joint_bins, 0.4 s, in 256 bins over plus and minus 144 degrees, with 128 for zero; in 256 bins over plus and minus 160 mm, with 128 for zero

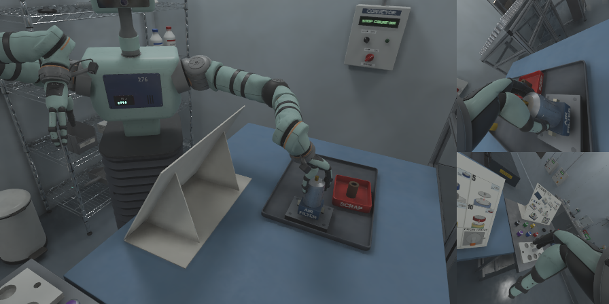R joints 111 66 -71 120 -133 104 -134, 473 -119 1133, 0 0 -100, 100 0 0, 81, tips 13 -10 103, 18 89 104, 3 89 105. L joints 71 68 -57 71 103 -135 163, 557 499 958, 0 0 -100, 18 -98 0, 46, tips 12 -9 105, 21 -67 106, 5 -67 106. Torso joints 231. Base. Camera 1164 127 1454, -85 17 -50, 19 98 2

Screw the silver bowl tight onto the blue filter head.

128 128 128 128 128 128 128 255 128 128 128 128 128 128 128 128 128 120 136 134 141 113 150 95 91 128 110 125 127 134 127 128 134 127 128 128 128 128
